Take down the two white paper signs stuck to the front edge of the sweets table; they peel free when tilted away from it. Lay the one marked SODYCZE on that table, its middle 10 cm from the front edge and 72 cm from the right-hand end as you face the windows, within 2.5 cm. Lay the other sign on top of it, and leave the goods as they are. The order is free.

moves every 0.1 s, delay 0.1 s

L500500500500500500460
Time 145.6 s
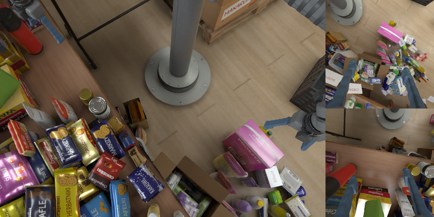C572 R389701388500600500582500443124e385654469 L606706287500600500585500447124e646656358

R500499500 L498501501500501499460
R499496499 L495503502499503498460
R498491497 L488507503499506495500
R496486495 L481511505498509493460
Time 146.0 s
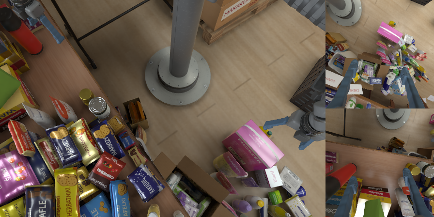C572 R389700388500600500582500443124e385653469 L604707287503600499583497445092e646656358

R494479493 L473516508497512490460
R493474492 L469519510496514487460
R492470491 L465521511496516486460
R492469490 L464521510496517485478
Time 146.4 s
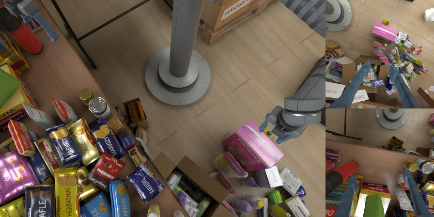C572 R387693385500600500582500443124e386650466 L596712290515599494574485434039e643659355

R492471491 L463521510496518486500
R493475492 L463521510496518486500
R495481494 L463521510496517486500
R497487496 L463521510496517485500
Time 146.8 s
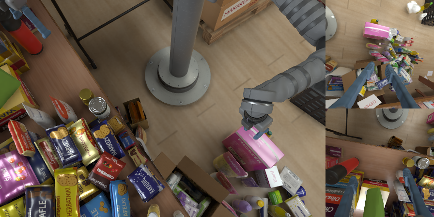C572 R384683382500600500582500443124e387643462 L582720293530594484554470421030e635664349

R498493498 L463521509496517485500
R499497499 L462521509496517485500
L462521509496517486500
L462521509496518486500e460507483
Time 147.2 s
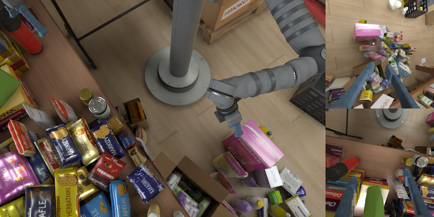C572 R383680381500600500582500443124e388641461 L569727297542586472529458414030e623670342

L462521509496518486500e458501482
L462521509495518485500e455496482
L462521509495517485500e451496484
L462521508496517486500e448495486
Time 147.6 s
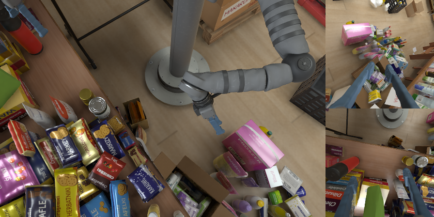C572 R383680381500600500582500443124e388641461 L554736300550574455498449414030e603672334

L462521507496517486500e446495488
L462521507496517486500e443495491
L461521508496518486500e440496495
L461521507496518486500e441500499
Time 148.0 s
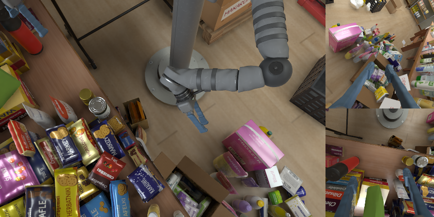C572 R383680381500600500582500443124e388641461 L540743303551562441471448420030e582670331

L461521507496518486500
L461521507496517485500
L461521507496517486500
L461521506496517486500
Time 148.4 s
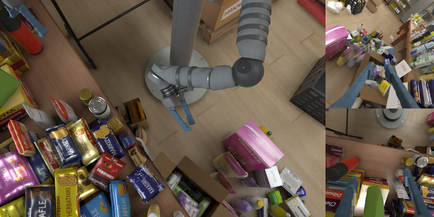C572 R383680381500600500582500443124e388641461 L526751305548549427446452431030e563675333

L461522505496518486500
L460522505496518486500
L460522505496518486500
L459522504496518486500e474531522
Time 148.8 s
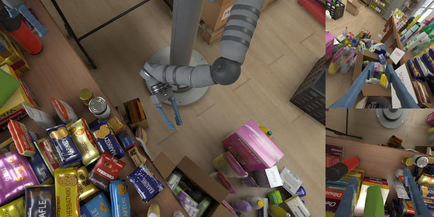C572 R383680381500600500582500443124e388641461 L512759307539537416425460448030e550685340

L460523503496518486500e476530523
L460523502496518485500
L460523501496519485500
L460524499496519486500
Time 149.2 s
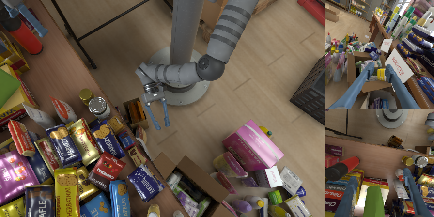C572 R383680381500600500582500443124e388641461 L497767308526526407409474467030e540695349

L461524496497519486500e479519524
L461524493497518486500e485522525
L465523490497517486500e490522523
L469521488497516488500e492518520
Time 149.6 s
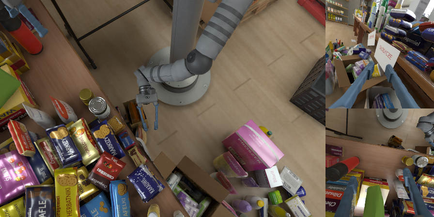C572 R383680381500600500582500443124e388641461 L485774306512519403402488486030e534700356

L477516488498513491500e496513514
L485512490499510493500e499509508
L492507493e501505503
L497503496500503498500
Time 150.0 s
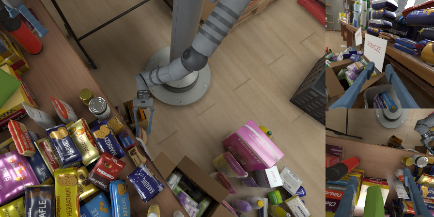C572 R383680381500600500582500443124e388641461 L477780302499516401400500500030e532707363

L499501498
hold
hold
L500500499
L498500496
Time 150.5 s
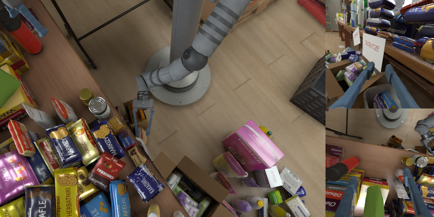C572 R383680381500600500582500443124e388641461 L477780302499516401400500502030e532707363

L497500492e500503503
L495502485e500506505
L496503478e501507507
L500503474e503507504
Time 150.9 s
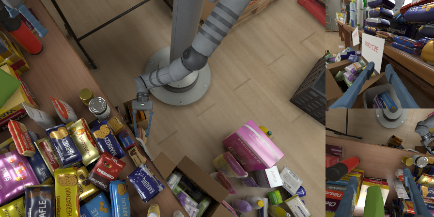C572 R383680381500600500582500443124e388641461 L475781298499516401400500501030e532709365

L504502474e506505500
L508501480500500501500e510503496
L509501487500500502500e511502493
L508500495500500502500
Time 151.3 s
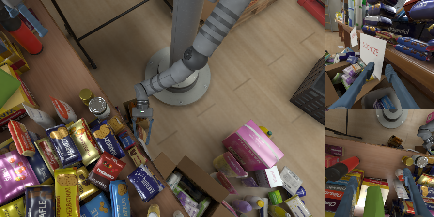C572 R383680381500600500582500443124e388641461 L477781290499516401400500501030e534710365

L505500499500500502470
L503500501500500502500
L503500501500500502500
L502500501
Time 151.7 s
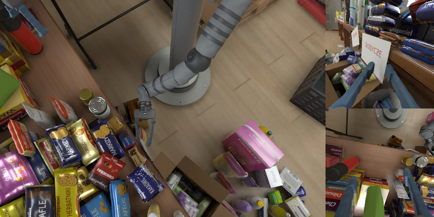C572 R383680381500600500582500443124e388641461 L479781289499516401400497501030e536710363

hold
hold
hold
hold
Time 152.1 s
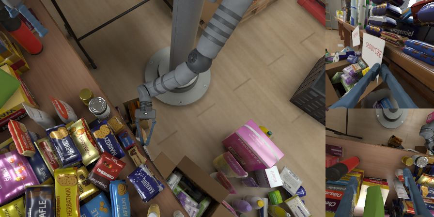C572 R383680381500600500582500443124e388641461 L479781289499516401400496501000e537710363

hold
hold
L502500501
L506500503
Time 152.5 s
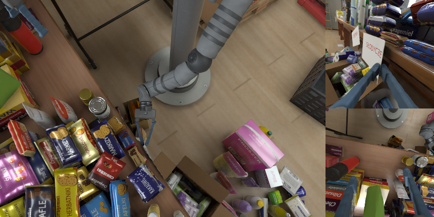C572 R383680381500600500582500443124e388641461 L479781290499516401400496501000e537710363

L512500508
L518501513
L523502523
L526502533
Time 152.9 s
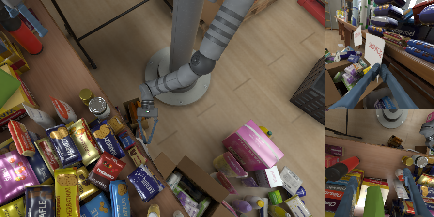C572 R383680381500600500582500443124e388641461 L484781293498516401400496501000e543710359

L525499545499500499500
L522496553497502497500e528514501
L516492559495504494500e523517506
L509488560493506490500
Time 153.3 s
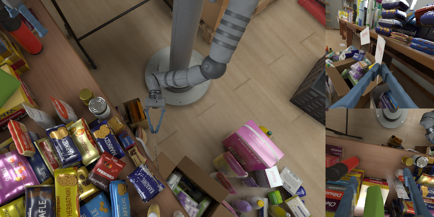C572 R383680381500600500582500443124e388641461 L492781309497515401400498503000e554714357

L501483560492508487500
L496479559490510485500
L490476558489512484500
L485474557489512483500e507516516
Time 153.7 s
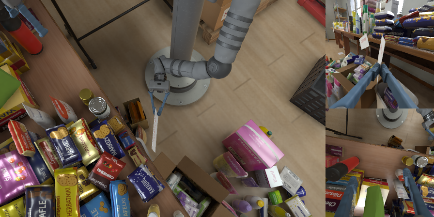C572 R383680381500600500582500443124e388641461 L493775330488508401402515513000e559721362

L480471555489513483500e506516517
L478469554489512483500e505515517
L475468551489512483500e502512516
L472467549489512483500e497509513
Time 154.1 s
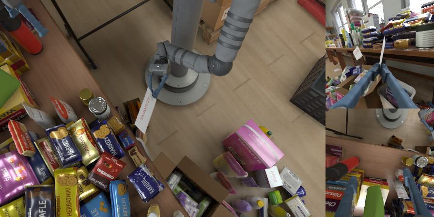C572 R383680381500600500582500443124e388641461 L486765350474500403410537524000e561726368

L469465546489513483500e492505510
L467465544490513483500e488501506
L464464540490513483500e484498504
L461463537490512483500e479494501
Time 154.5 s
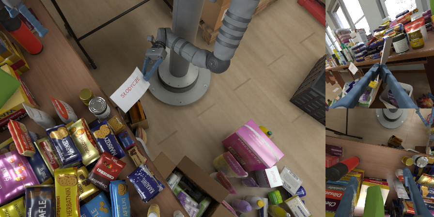C572 R383680381500600500582500443124e388641461 L477754364461495408423556530000e559727370

L458464534490513483500e471488497
L456464531490513483500e463479492
L453465526490513483500
L450467521490512483500
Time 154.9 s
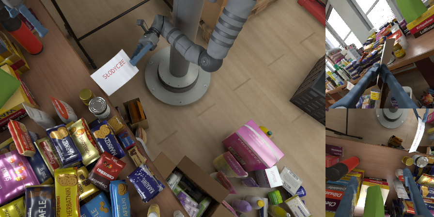C572 R383680381500600500582500443124e388641461 L460739378445495417444576533000e545721369

L446471515490512483500
L443474509490513483500
L441480502491513483500e451439484
L440486497491513482500e452433487
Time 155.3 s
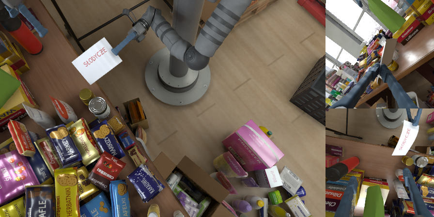C572 R383680381500600500582500443124e388641461 L441729383432497427466589529000e528704364

L440493491491512482500e455430492
L440499486491512482500e464437496
L441505482491512482500e476453499
L443511480492513482500e486470500
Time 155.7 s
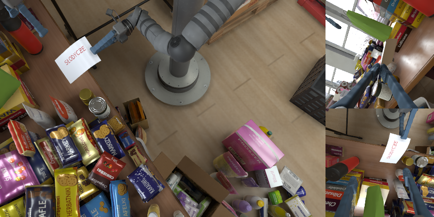C572 R383680381500600500582500443124e388641461 L419727380423504437489597520000e514683363

L448518481493512482500e492482500
L456522483495512482500e495489501
L469527488499509481500e498494500
L482530492503507481500e501498498
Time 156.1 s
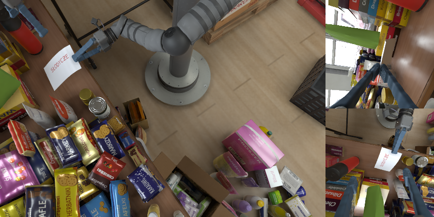C572 R383680381500600500582500443124e388641461 L401733373417517447513599511000e511678364

L495534498507504480500e505505496
L504536501509502480500e505505497
L508536504510501479500e501499499
L509535504510500479500
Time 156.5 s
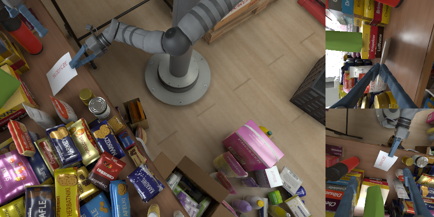C572 R383680381500600500582500443124e388641461 L399745372422541453537591517000e512679363

L508532505509500481500
L508528504508500484500
L506521503506500488500
L504513502504500491500
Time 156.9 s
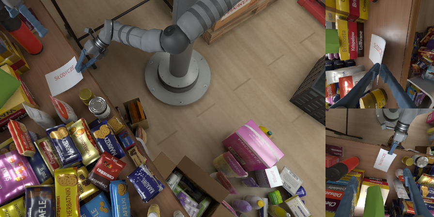C572 R383680381500600500582500443124e388641461 L402756374433562458556579526000e510677365

L502507501
hold
hold
L500500500501500500500
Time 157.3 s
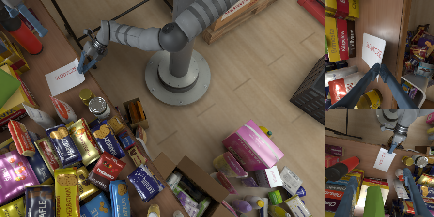C572 R383680381500600500582500443124e388641461 L403759374437566460560574528000e509677366

hold
hold
L500500500500500500524
hold
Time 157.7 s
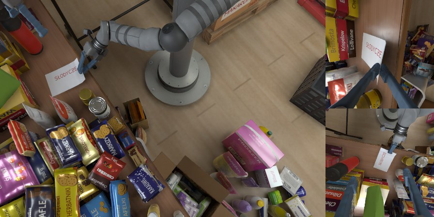C572 R383680381500600500582500443124e388641461 L403759374437567460561574529000e509676366

hold
hold
hold
hold
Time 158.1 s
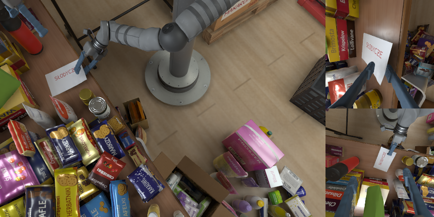C572 R383680381500600500582500443124e388641461 L403759374437567460561574529030e509677366

hold
hold
L503500502
L506500504
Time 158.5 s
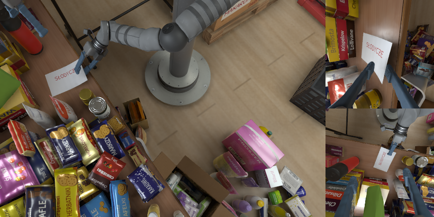C572 R383680381500600500582500443124e388641461 L403759374437567460561574529030e509676366

L512501507
L518502510500498501503
L527506512501496504500
L535510510502493507500
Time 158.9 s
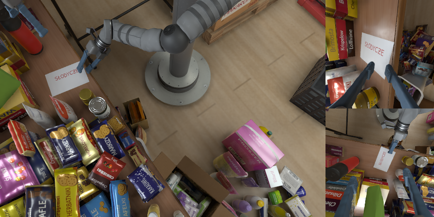C572 R383680381500600500582500443124e388641461 L407759376437567460560574529030e511677364

L543515502504490510500
L547516494505487513500
L550516484505485515500
L550514475505484515500
